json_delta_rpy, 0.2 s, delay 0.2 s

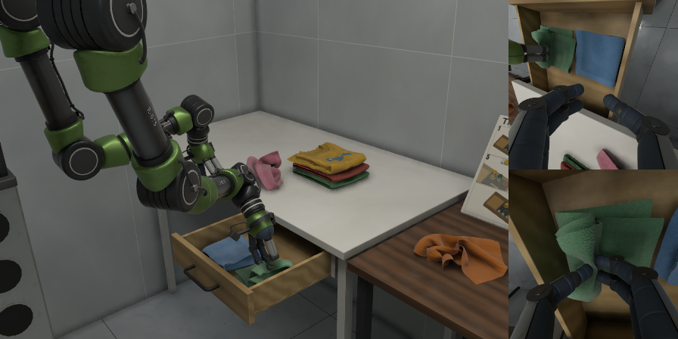R 489 -83 733, 7 -15 -99, 9 99 -15, 1, tips 0 -8 143, 12 10 145, -12 9 145. L 507 170 861, 8 -44 -89, 0 90 -44, 25, tips 0 22 146, 12 -20 147, -12 -21 147. Base. Camera -205 -988 1479, 55 74 -38, 79 -61 -5

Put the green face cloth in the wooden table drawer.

{"right": {"position": {"x": -0.3, "y": 0.2, "z": -0.3}, "grip": 0.00, "thumb": {"thumb_x": 0.0, "thumb_y": -17.5, "thumb_z": 9.0}, "index": {"index_x": 0.0, "index_y": 14.2, "index_z": 5.9}, "middle": {"middle_x": 0.0, "middle_y": 14.6, "middle_z": 5.9}}, "left": {"position": {"x": -0.4, "y": -0.3, "z": -0.4}}}
